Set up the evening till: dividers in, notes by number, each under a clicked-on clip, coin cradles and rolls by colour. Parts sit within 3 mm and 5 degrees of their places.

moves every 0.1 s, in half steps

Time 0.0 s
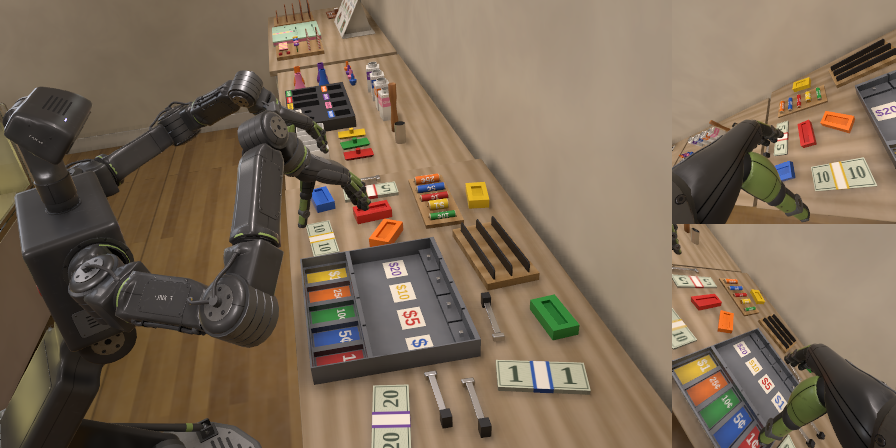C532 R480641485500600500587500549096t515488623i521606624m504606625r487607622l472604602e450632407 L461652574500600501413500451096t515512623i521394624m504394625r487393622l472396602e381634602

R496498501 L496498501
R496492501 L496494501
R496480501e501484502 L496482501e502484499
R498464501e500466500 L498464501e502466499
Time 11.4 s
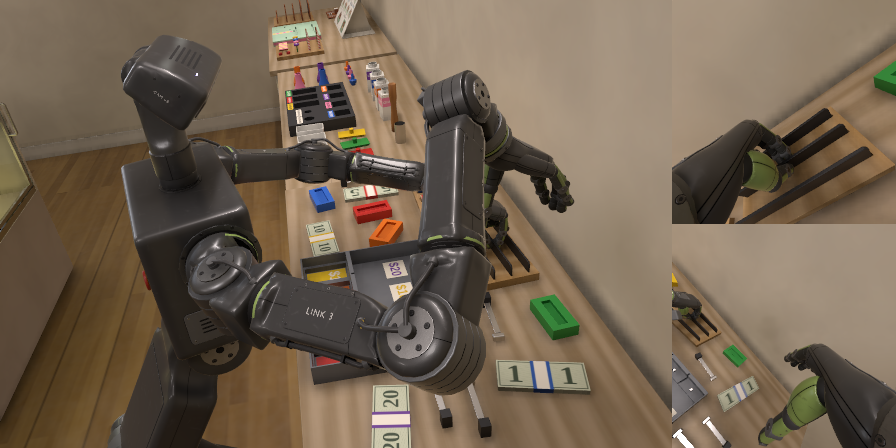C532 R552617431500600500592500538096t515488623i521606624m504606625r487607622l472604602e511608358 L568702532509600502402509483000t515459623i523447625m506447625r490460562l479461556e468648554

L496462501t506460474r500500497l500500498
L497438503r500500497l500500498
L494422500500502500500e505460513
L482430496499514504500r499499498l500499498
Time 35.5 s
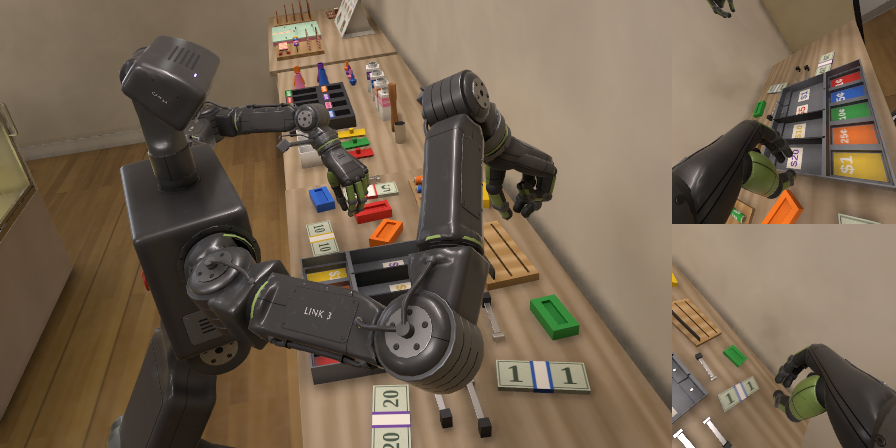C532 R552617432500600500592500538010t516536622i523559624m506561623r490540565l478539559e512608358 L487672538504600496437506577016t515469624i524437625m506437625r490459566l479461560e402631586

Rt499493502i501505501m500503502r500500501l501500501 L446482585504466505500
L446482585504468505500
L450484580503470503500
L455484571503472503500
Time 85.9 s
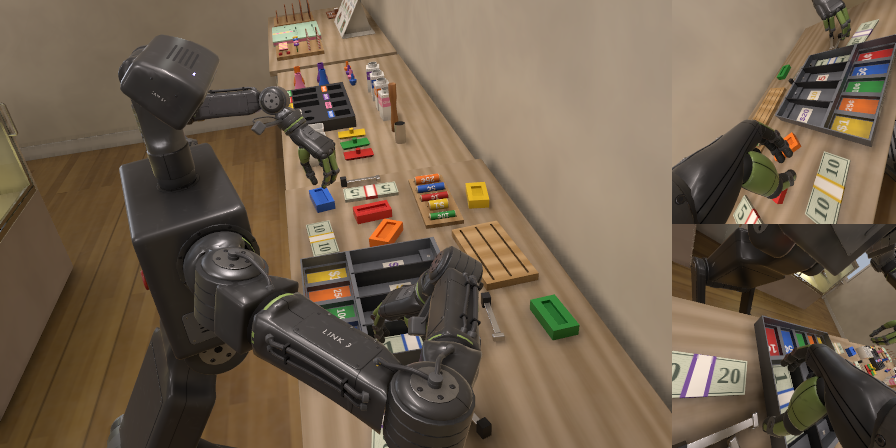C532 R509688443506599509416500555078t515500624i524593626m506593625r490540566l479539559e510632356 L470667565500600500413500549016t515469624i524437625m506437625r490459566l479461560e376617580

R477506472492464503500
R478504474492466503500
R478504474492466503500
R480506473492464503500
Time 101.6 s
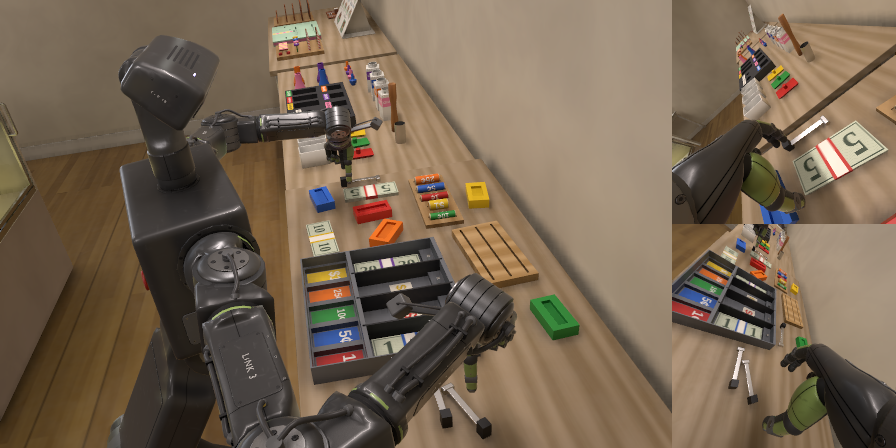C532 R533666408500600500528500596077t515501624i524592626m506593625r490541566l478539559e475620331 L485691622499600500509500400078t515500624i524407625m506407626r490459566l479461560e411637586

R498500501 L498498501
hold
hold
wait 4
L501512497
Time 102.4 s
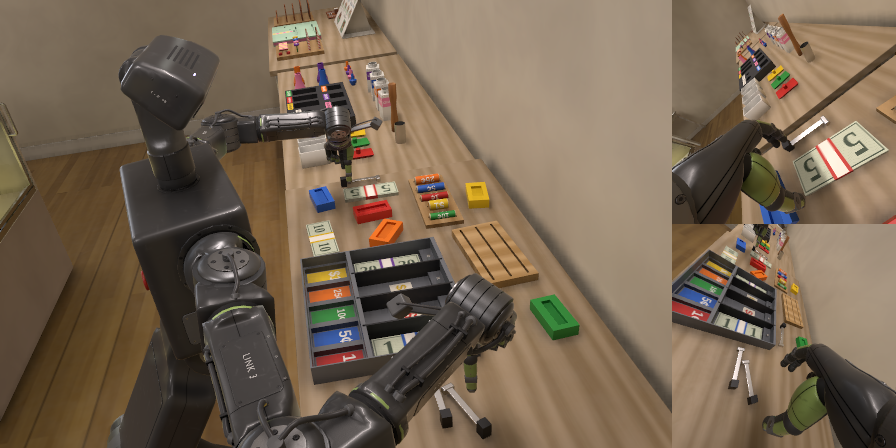C532 R533666408500600500528500596077t515501624i524592626m506593625r490541566l478539559e475620331 L485691622500600500509500400078t515500624i524407625m506407626r490459566l479461560e411637586

L503528497
L502542499499502498500
L500550500
L497550499
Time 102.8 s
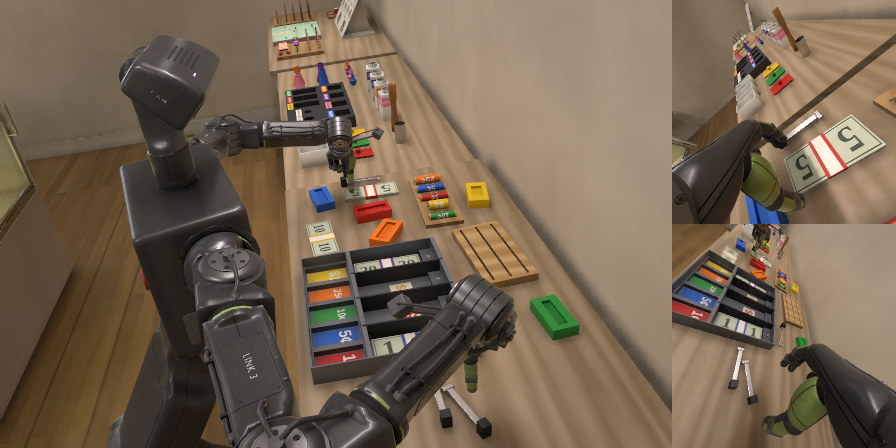C532 R533666408500600500528500596077t515501624i524592626m506593625r490541566l478539559e475620331 L486698622500600500508500400078t515500624i524407625m506407626r490459566l479461560e412640585

L497546497
L497536499
L499526498
L498512501
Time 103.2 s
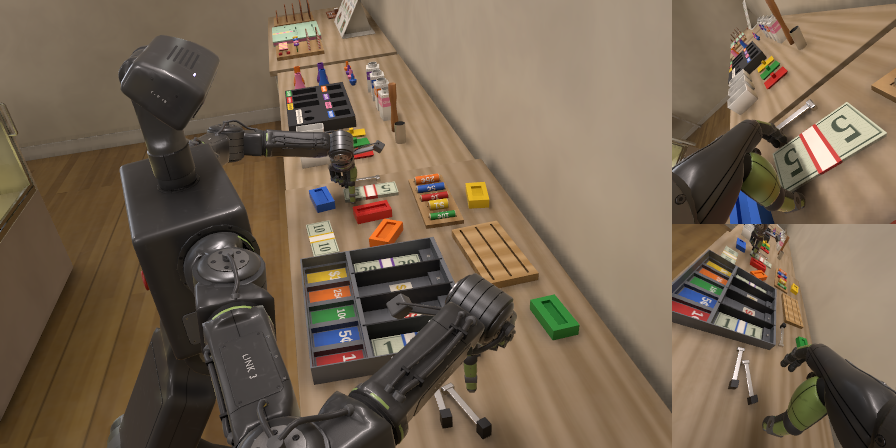C532 R533666408500600500528500596077t515501624i524592626m506593625r490541566l478539559e475620331 L486708622500600500508500400078t515500624i524407625m506407625r490459566l479461560e413643584

L497504499
hold
Lt500494500i500505500m500505500
hold
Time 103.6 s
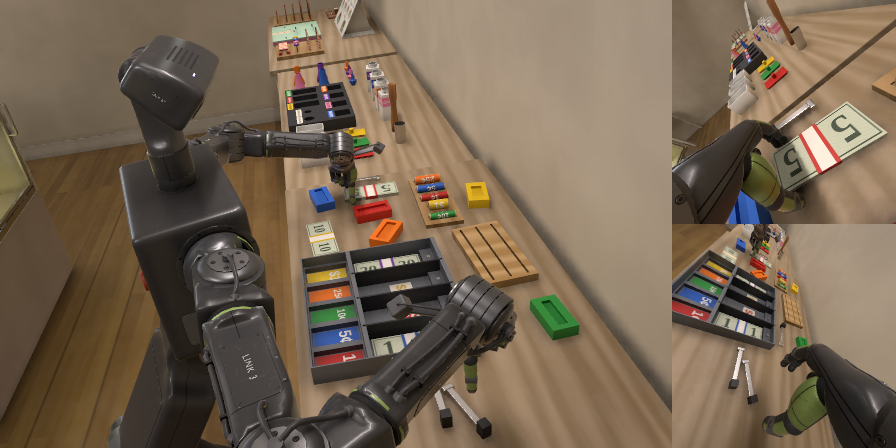C532 R533666408500600500528500596077t515501624i524592626m506593625r490541566l478539559e475620331 L486708622500600501508501400076t515499624i524407625m506407625r490459566l479461560e413643584

Lt500494500i500505500
Lt500494500i500505500m500505500
Lt500495500i500505500m500505501
Lt500495500i500505500m500505501
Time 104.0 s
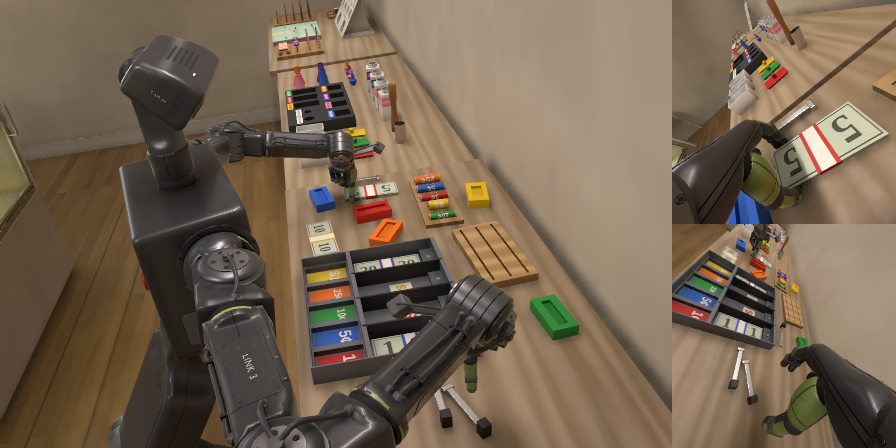C532 R533666408500600500528500596077t515501624i524592626m506593625r490541566l478539559e475620331 L486708622500600501508501400066t515493624i524413625m506410625r490459566l479461560e413643584

Lt501500500i500501500m500505500
Lm500505500
hold
Lm500505500
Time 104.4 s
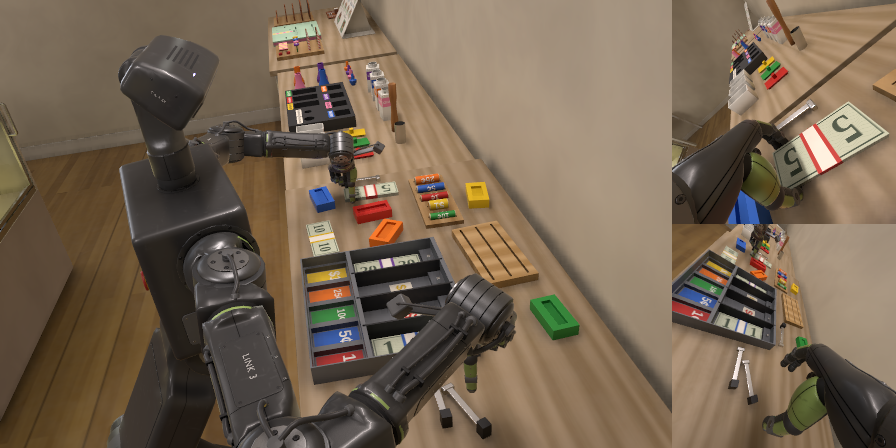C532 R533666408500600500528500596077t515501624i524592626m506593625r490541566l478539559e475620331 L486708622500600501508501400065t515493624i524414625m507413625r490459566l479461560e413643584

Lt500499500
hold
Lt500491500i499504500r500500499
Lt501471496i499514499m499513498r500500497l500500498
Lt503454489i498523498m499522496l500500497
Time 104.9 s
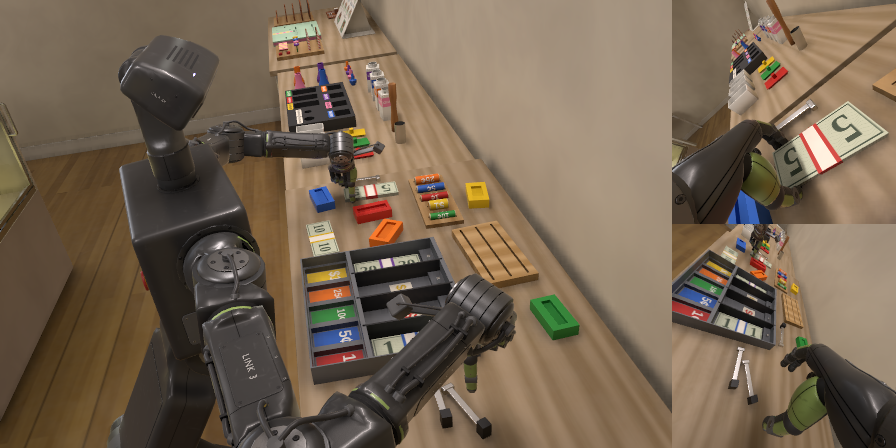C532 R533666408500600500528500596077t515501624i524592626m506593625r490541566l478539559e475620331 L486708622500600501508501400062t515491624i524414625m506414625r490459565l479461559e413643584

Lt504451485i498527496m499525494r500500497
Lt505451484i498529495m499527493r500500497l501500497
Lt505451484
Lr499500497l501499498
Lr499500497l500500498
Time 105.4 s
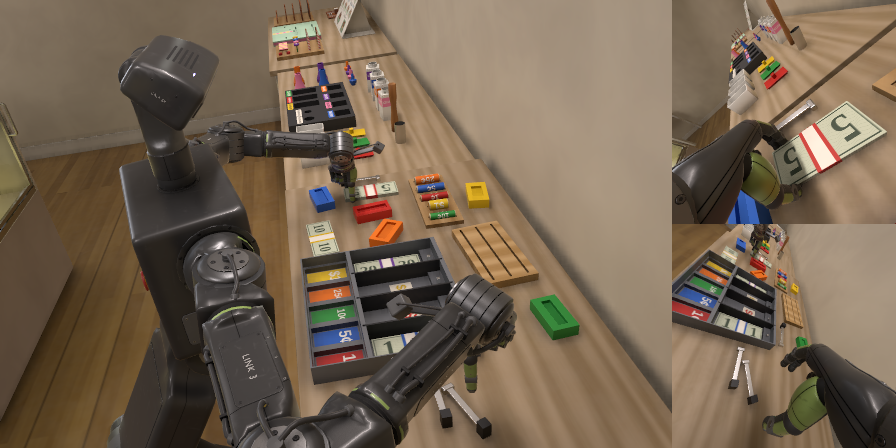C532 R533666408500600500528500596077t515501624i524592626m506593625r490541566l478539559e475620331 L486708622501600500508500400059t515489625i523415625m506414625r490460561l479461555e413643584

hold
Lr500499497l500500498
L499492498
L499476498
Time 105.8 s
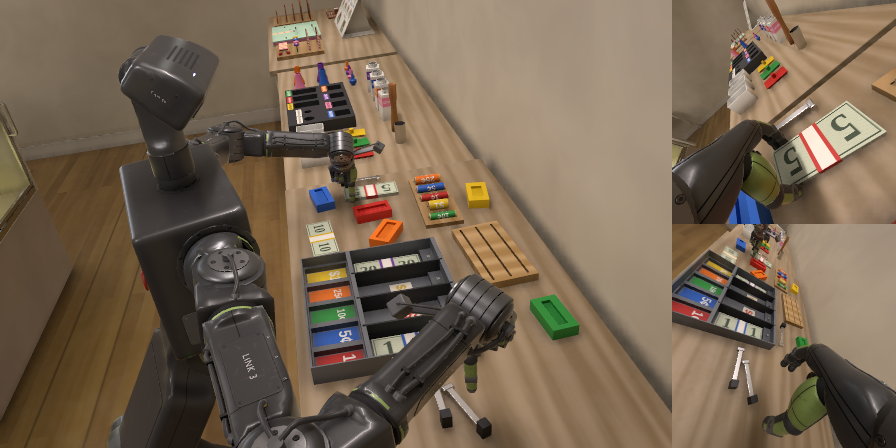C532 R533666408500600500528500596077t515501624i524592626m506593625r490541566l478539559e475620331 L486707622500600500507500400059t515489625i523415625m506415625r490459558l479461553e413643584

L498454501r500499498l500499499
L497438499
L499426498e492468507
L499426498t504450483r500499499l500499499e496472506
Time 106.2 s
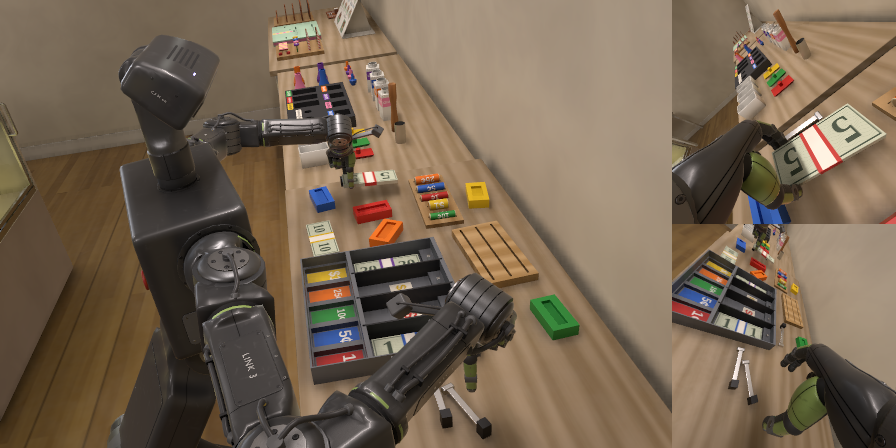C532 R533666408500600500528500596077t515501624i524592626m506593625r490541566l478539559e475620331 L486694622500600500508500400059t515489625i523415625m506415625r490458556l478460552e412639585

L498440501e495480504
L500460500
L500478500
hold
